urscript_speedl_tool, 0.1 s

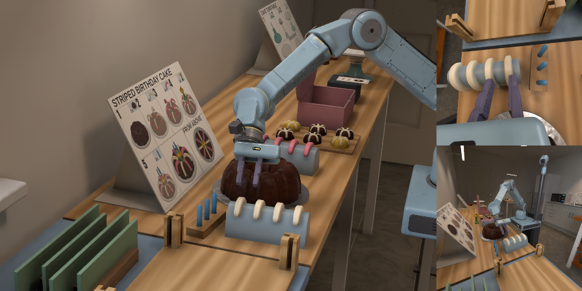R 78 638 1513, -14 70 -71, -98 0 19, 26. Base. Camera 753, 1 35 94, 100 -4 0

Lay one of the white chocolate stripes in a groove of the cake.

speedl(in_tool([0.004, 0.008, 0.022, -0.05, 0.02, 0.06]), a=5)
rq_move(163)
set_base([0.000, 0.000, 0.00])
